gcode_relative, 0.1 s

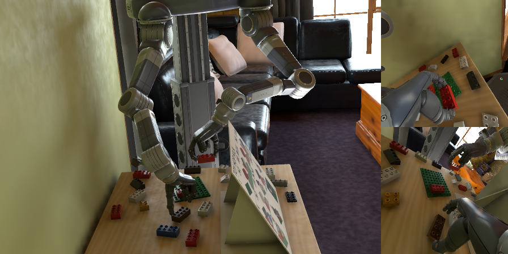R 465 -318 47, 0 0 -100, -56 83 0, 76, tips 15 1 124, 24 92 125, 7 92 126, -10 40 66, -22 39 60. L 257 -127 99, 0 1 -100, 23 97 1, 57, tips 15 -11 124, 24 -83 126, 6 -84 125, -10 -42 56, -22 -42 51. Base. Camera 1775 -781 777, -88 35 -32, 39 92 -8

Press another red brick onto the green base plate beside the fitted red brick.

T1 G91 G1 X0.0 Y0.0 Z0.0 A0.0 B0.0 C0.0 S76.4
T2 G91 G1 X9.2 Y-23.1 Z-0.1 A0.0 B0.0 C0.8 S42.8
